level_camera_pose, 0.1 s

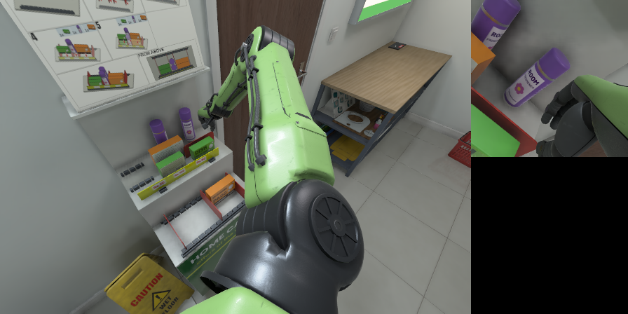R -118 551 681, 6 97 24, -68 -14 72, 25, tips 15 27 124, 23 66 126, 6 67 126, -10 40 66. Base. Head -62 48. Camera 1642, 0 74 67, 100 0 0
R470638420506597524432486572025t500500500i500500500m500500500r500500500 B500500500 E500500

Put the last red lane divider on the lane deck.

R470645420506597524432486572024m500499500 E501500
